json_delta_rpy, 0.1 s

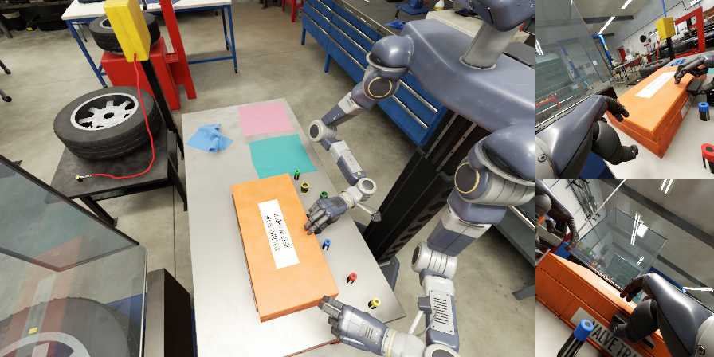R 374 70 88, 75 22 -63, 60 18 78, 46, tips 17 15 124, 24 76 125, 6 76 125, -10 40 65, -21 39 59. L 406 305 109, 16 -50 -85, -78 47 -42, 53, tips 14 -13 124, 24 -81 126, 6 -81 125, -10 -40 66, -21 -39 59. Base. Camera 609 397 817, -16 -61 -77, -97 26 -1

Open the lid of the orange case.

{"right": {"position": {"x": -0.4, "y": -0.6, "z": 0.1}, "rotation": {"roll": 0.1, "pitch": -0.3, "yaw": 0.0}, "grip": 0.45}, "left": {"position": {"x": 0.7, "y": -1.7, "z": 1.3}, "rotation": {"roll": -0.3, "pitch": -1.6, "yaw": -1.2}, "grip": 0.62, "thumb": {"thumb_x": -0.5, "thumb_y": 1.3, "thumb_z": 0.0}, "index": {"index_x": 0.0, "index_y": -1.4, "index_z": 0.0}, "middle": {"middle_x": 0.0, "middle_y": -1.2, "middle_z": 0.0}}}
